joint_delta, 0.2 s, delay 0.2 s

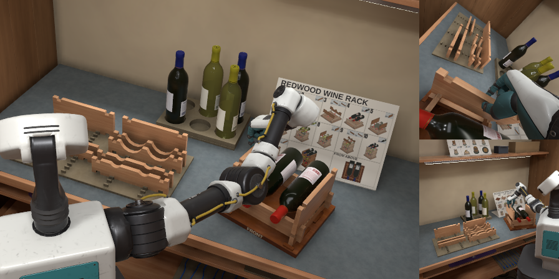R joints 57 63 47 74 -98 -63, 435 -661 207, 6 3 -100, 85 52 6, 1, tips 15 35 124, 16 60 126, 7 44 66, -10 40 59, -20 38 55. Torso joints 326. Base. Camera -753 40 1262, 72 -33 -61, -34 -93 10

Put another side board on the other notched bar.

R460503504525526488499t501510497i501490497m500500500r500500500l500501500 B500500500
